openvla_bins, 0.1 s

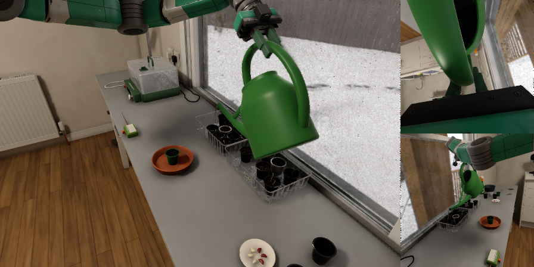R 182 -205 617, 34 88 -34, 92 -23 31, 26. Camera 1375, -3 -84 -54

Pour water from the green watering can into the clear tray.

128 128 128 128 128 128 0
